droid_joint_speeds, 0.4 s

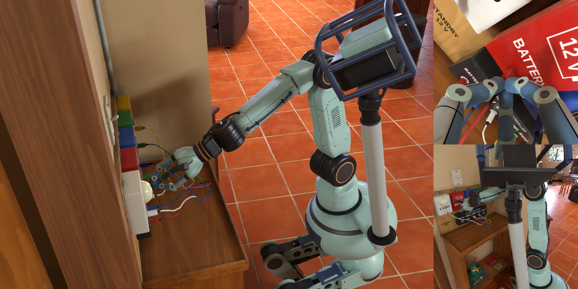R joints -18 -8 110 -75 18 139, 594 101 214, 87 0 -49, 25 -86 44, 2, tips 0 -10 147, 6 3 148, -9 5 147. Torso joints 19. Base. Camera 589 1074 966, -15 -82 -55, -98 21 -5

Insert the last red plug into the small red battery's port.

[0.01, 0.05, -0.09, 0.12, 0.00, -0.13, 1.00, 0.000, 0.016, -0.006, -0.012, -0.006, -0.009, 0.018, -0.012, -0.009, 0.000, 0.000, 0.000, 0.000]
